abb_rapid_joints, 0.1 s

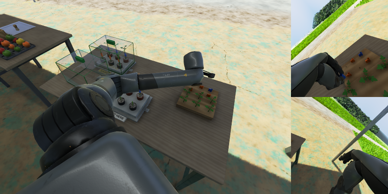R joints 59 93 -17 118 91 -93 44, 514 -304 1319, 0 0 -100, 100 0 0, 96, tips 17 -13 122, 29 106 123, 6 107 125, -18 107 121. L joints 27 51 -32 99 25 -74 61, 642 323 930, 1 0 -100, -92 -38 -1, 2, tips 16 -37 123, 24 -58 125, 6 -54 124, -13 -41 59. Torso joints 696. Base. Head 52 50. Camera 98 60 1447, 40 50 -77, 78 -62 0
T_ROB_R: MoveAbsJ [59.2,92.6,-17.4,118.0,91.4,-92.6,43.8], vmax, fine, tool0;
T_ROB_R: g_MoveTo 96.0;
T_ROB_R: Set_thumb [16.8,-12.7,121.9];
T_ROB_R: Set_index [29.1,106.0,123.5];
T_ROB_R: Set_middle [5.6,107.0,124.6];
T_ROB_R: Set_ring [-18.0,106.8,121.1];
T_ROB_L: MoveAbsJ [26.8,51.0,-31.8,98.7,25.3,-73.8,60.6], vmax, fine, tool0;
T_ROB_L: g_MoveTo 2.3;
T_ROB_L: Set_thumb [16.4,-37.1,123.2];
T_ROB_L: Set_index [24.5,-57.7,124.6];
T_ROB_L: Set_middle [5.6,-54.2,124.2];
T_ROB_L: Set_ring [-13.3,-41.0,58.5];
Set_torso [696.1];
Set_base [0.0,0.0,0.0];
Set_head [51.5,50.0];

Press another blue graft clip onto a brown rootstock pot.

T_ROB_R: MoveAbsJ [59.1,92.7,-17.4,118.1,91.4,-92.5,43.8], vmax, fine, tool0;
T_ROB_L: MoveAbsJ [16.7,57.8,-25.4,108.2,27.5,-73.0,60.4], vmax, fine, tool0;
T_ROB_L: g_MoveTo 0.0;
T_ROB_L: Set_thumb [17.7,-42.4,121.0];
T_ROB_L: Set_index [24.4,-54.3,123.2];
T_ROB_L: Set_middle [5.6,-52.9,123.0];
T_ROB_L: Set_ring [-13.2,-41.2,58.1];
Set_base [0.1,0.0,0.0];
